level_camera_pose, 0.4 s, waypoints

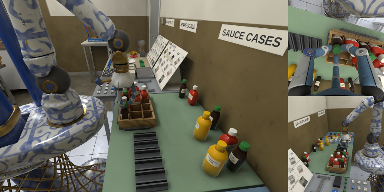R -86 330 476, 0 100 0, 18 0 98, 27, tips 0 -21 147, 19 11 147, -19 11 146. Base. Camera 465, 0 53 85, 100 0 0
R478582369500600500518500598027t500500500i500500500m500500500 B500500500

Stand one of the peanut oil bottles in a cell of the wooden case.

R495572365500600500518500598039t500494500i505503500m496502500
